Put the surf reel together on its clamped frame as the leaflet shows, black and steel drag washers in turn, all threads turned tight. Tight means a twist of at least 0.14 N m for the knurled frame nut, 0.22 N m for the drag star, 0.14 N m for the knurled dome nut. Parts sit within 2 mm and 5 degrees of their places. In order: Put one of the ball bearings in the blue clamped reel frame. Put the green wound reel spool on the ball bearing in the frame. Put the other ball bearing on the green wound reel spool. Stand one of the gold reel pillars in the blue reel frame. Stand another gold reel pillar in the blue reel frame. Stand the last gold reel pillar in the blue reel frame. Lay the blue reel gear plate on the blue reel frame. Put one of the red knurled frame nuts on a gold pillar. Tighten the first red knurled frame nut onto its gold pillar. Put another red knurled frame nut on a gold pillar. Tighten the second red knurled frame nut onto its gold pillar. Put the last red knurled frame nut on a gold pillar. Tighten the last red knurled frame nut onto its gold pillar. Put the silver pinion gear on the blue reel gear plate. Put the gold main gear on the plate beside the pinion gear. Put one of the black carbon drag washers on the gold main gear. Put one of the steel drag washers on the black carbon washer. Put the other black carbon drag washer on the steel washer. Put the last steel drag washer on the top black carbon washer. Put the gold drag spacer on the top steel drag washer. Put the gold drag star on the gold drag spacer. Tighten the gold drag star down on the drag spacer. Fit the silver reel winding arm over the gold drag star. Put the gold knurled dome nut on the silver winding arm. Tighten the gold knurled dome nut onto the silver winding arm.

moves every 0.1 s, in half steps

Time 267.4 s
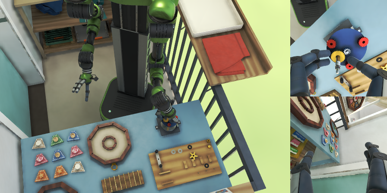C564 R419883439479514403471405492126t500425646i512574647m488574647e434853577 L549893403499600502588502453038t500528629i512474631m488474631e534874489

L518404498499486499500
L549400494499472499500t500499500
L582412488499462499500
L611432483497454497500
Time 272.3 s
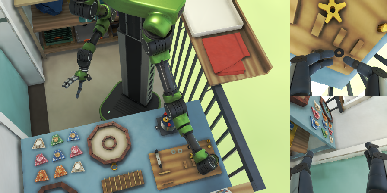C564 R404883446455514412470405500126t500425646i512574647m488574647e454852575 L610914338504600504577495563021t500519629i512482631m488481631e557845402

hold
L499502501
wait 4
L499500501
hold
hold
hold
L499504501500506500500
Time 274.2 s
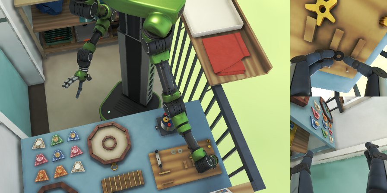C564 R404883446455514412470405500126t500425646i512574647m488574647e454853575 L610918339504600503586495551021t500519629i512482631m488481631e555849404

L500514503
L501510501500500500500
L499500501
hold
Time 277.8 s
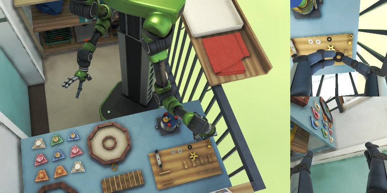C564 R404883446455514412470405500126t500425646i512574647m488574647e454853575 L598874369505600500600495508015t500516630i512484631m488484631e544867430

hold
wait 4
R499498501 L500498500
R499484501e500482500 L500486500e500484500
R500466500e500464500 L501466501e500466500
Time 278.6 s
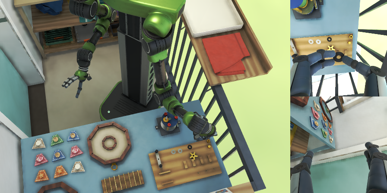C564 R403881446455514412470405500126t500425646i512574647m488574647e454852575 L598872368505600501600495508015t500516630i512484631m488484631e544866430

R500448500e499450501 L501446501e501448499
R500436500e499444501 L500434503e501442496
R499436501e500442500 L499436501e501442496
R499440501e500442500 L499438501e500442497
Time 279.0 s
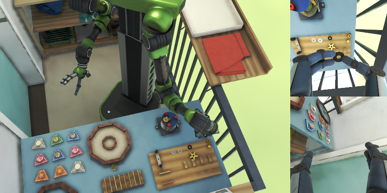C564 R403872446455515412470405500126t500425646i512574647m488574647e454844575 L598862369505600500600495508015t500516630i512484631m488484631e545858430

R499446501e500442500 L500446500e500442500
R500456500e500442500 L500456500e497444506
hold
hold
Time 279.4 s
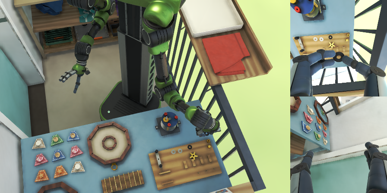C564 R404865446455514412470405500126t500425646i512574647m488574647e454835575 L598856369505600500600495508015t500516630i512484631m488484631e544849430

hold
hold
hold
B502496500
R500502503 B507485500
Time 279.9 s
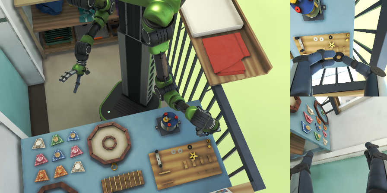C564 R403865446455514412470405500126t500425646i512574647m488574647e453835575 L598856368505600500600495508015t500516630i512484631m488484631e544849430

B513470500
B518458501
B522451501
B523449501
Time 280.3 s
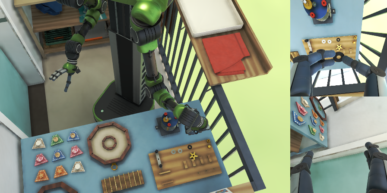C564 R386865448455514412470405500126t500425646i512574647m488574647e436834577 L580855371505600500600495508015t500516630i512484631m488484631e526849433

B521452500
B517460500
B512473500
B506487500
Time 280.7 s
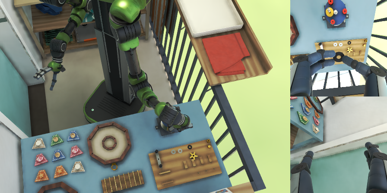C564 R366865450455515412470405500126t500425646i512574647m488574647e416834580 L561855373505600500600495508015t500516630i512484631m488484631e507849435

hold
hold
hold
hold
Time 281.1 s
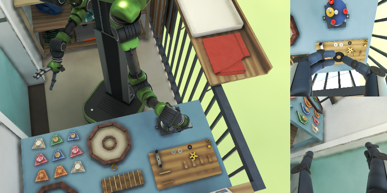C564 R367865450455514412470405500126t500425646i512574647m488574647e416834580 L562856373505600501600495508015t500516630i512484631m488484631e507849435

hold
hold
hold
hold
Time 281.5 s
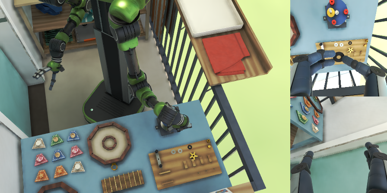C564 R366865450455514412470405500126t500425646i512574647m488574647e415834580 L561856373505600501600495508015t500516630i512484631m488484631e506849435

L500484503
L495472509500502500500
L486486533500512500500
L476518562500524500500
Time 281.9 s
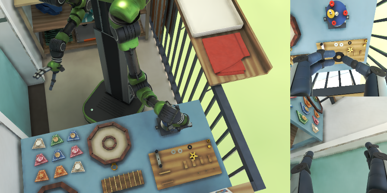C564 R366865450455514412470405500126t500425646i512574647m488574647e415834580 L560853375505600500600495506015t500516630i512484631m488484631e507849435

L468550585500534500500
L463568596500540500500
L459578601500544500500
L459582601500544500500
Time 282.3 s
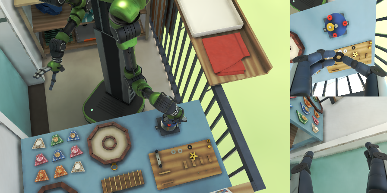C564 R366865450455514412470405500126t500425646i512574647m488574647e415834580 L555862388505600500599495486015t500516630i512484631m488484631e498854453

L461584592500542500500
L466582581500538500500
L477574558500528500500
L486560533
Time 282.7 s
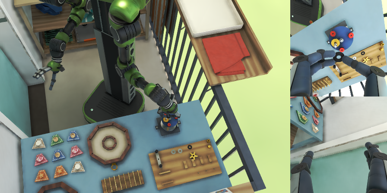C564 R366865450455514412470405500126t500425646i512574647m488574647e415834580 L550874402505600499594495466015t500516630i512484631m488484631e486856472

L495542514
L499528504
hold
hold
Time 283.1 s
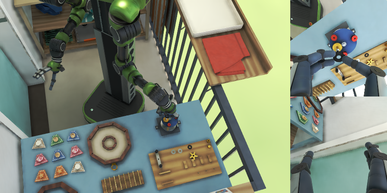C564 R366865450455514412470405500126t500425646i512574647m488574647e415834580 L549879403505600499593495463015t500516630i512484631m488484631e483855476

hold
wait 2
L500504500
L499508501
L499514501
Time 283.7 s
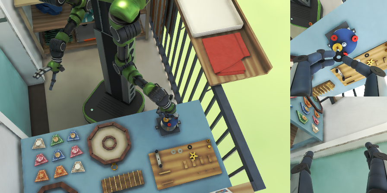C564 R366865450455514412470405500126t500425646i512574647m488574647e415834580 L549880403505600499593495463015t500516630i512484631m488484631e483855476

L499516501
L499518501
L499516501
L499516501501500499500
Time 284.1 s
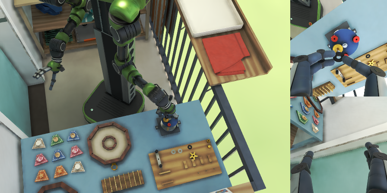C564 R366865450455514412470405500126t500425646i512574647m488574647e415834580 L549882404504600499593495463015t500516630i512484631m488484631e482855477

L499516501
L499518501
L499518501
L499518501
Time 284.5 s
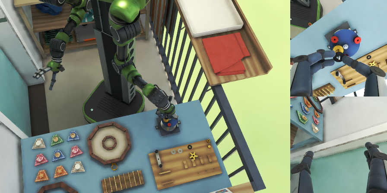C564 R366865450455514412470405500126t500425646i512574647m488574647e415834580 L549885404505600499593495463015t500516630i512484631m488484631e482855478

L500518500
L500518500
L500520500
L500518500
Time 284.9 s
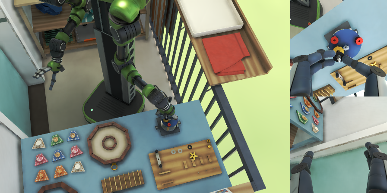C564 R366865450455514412470405500126t500425646i512574647m488574647e415834580 L549887404505600499593495463015t500516630i512484631m488484631e481855479

L499518501
L500518500
L500518500
L500498500
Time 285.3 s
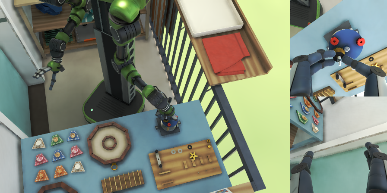C564 R366865450455514412470405500126t500425646i512574647m488574647e415834580 L549890404505600499593495463015t500516630i512484631m488484631e481855479

hold
hold
hold
hold
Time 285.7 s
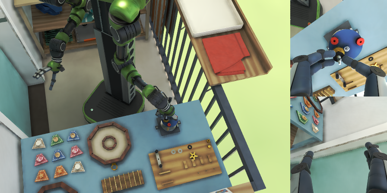C564 R366865450455514412470405500126t500425646i512574647m488574647e415834580 L549889404505600499593495463015t500516630i512484631m488484631e481855479

hold
L500504500
L500508500
L500514500
L500516500
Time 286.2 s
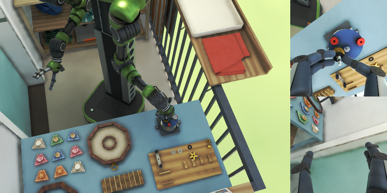C564 R366865450455514412470405500126t500425646i512574647m488574647e415834580 L549890404505600499593495463015t500516630i512484631m488484631e481855479

L499518501
L499518501
L501518501
L501518501
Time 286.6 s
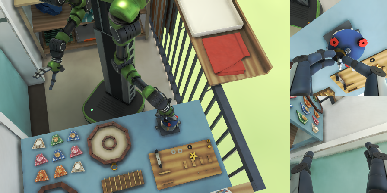C564 R366865450455514412470405500126t500425646i512574647m488574647e415834580 L549892404505600499593495463015t500516630i512484631m488484631e481855479

L500514500
L500510500
hold
hold
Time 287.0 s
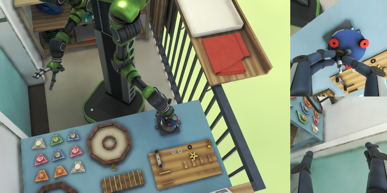C564 R366865450455514412470405500126t500425646i512574647m488574647e415834580 L549894404505600499593495463015t500516630i512484631m488484631e480855480

hold
Lt500496498
Lt500498499i500502499m500502499
Lt500501500i500499500m500499500
Lt500502500i500498500m500498500
Lt500503500i500497500m500497500
Lt500503500
hold
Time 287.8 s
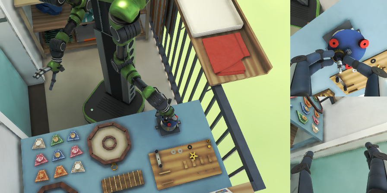C564 R366865450455514412470405500126t500425646i512574647m488574647e415834580 L549894404505600499593495463021t500520630i512482631m488481631e480855480

hold
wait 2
L500472500t500503500i500497500m500497500
L500442500
L500404497
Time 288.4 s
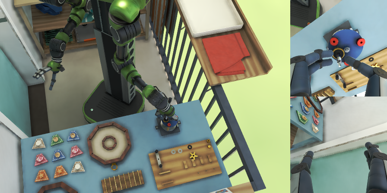C564 R366865450455514412470405500126t500425646i512574647m488574647e415834580 L549888404505600499593495463026t500522630i512479631m488479631e481855479

L504388487
L511418456
L521468419
L527526394500498500500
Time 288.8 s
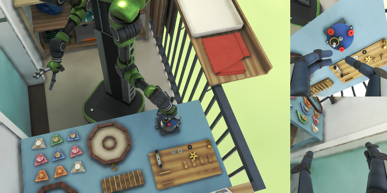C564 R366865450455514412470405500126t500425646i512574647m488574647e415834580 L551877396505600499593495463027t500523630i512479631m488478631e487856471

L529564386
L530588388
L528598393
L527604394
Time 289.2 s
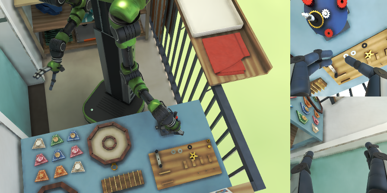C564 R366865450455514412470405500126t500425646i512574647m488574647e415834580 L556890379505600500593495464027t500523630i512479631m488478631e494855459

L527608397497498500500
L526608401
L522604411
L516590436
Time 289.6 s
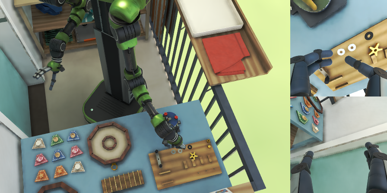C564 R366865450455514412470405500126t500425646i512574647m488574647e415834580 L560906363505600500593495465027t500523630i512479631m488478631e500853447

L508574464
L502550486
L501532496
hold
